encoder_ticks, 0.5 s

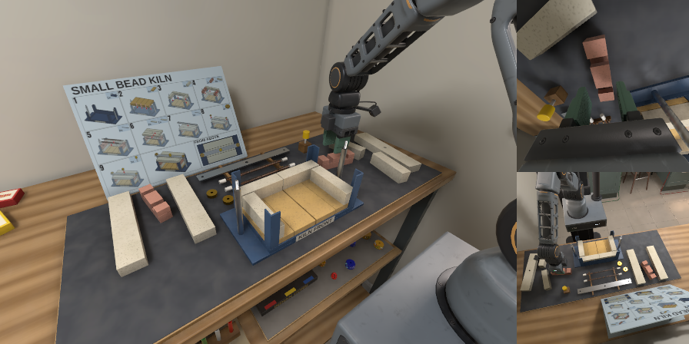R joints 18 32 100 0 48 82, 509 -146 84, 0 0 -100, -98 18 0, 42. Torso joints 518. Base. Camera 109 361 410, 70 -43 -57, -53 -85 -1
2253,2413,3181,2050,2598,2985,42,518,0,0,2048

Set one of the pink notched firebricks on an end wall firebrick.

2253,2453,3190,2050,2547,2984,42,519,0,0,2048
